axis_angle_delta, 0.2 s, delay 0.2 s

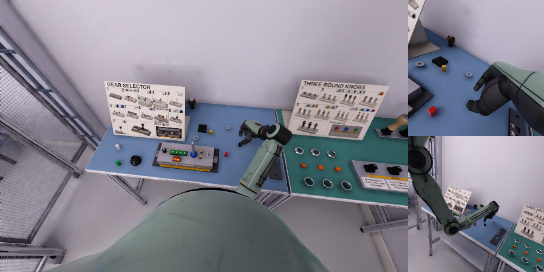R 621 -136 925, 1 26 -96, 99 15 5, 18, tips 20 30 149, 20 82 150, 8 52 90, -14 48 80. Base. Camera 102 7 1647, 58 6 -81, 11 -99 0

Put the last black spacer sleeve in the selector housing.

position: 0.2 -0.7 -2.0; rotation: 0.03 -0.24 -0.97 2.1; gripper: 1.8; thumb: 0.0 0.0 0.0; index: 0.0 0.0 0.0; middle: 0.0 -0.1 -0.1; ring: 0.0 0.0 0.0
base: 0.0 0.0 0.0
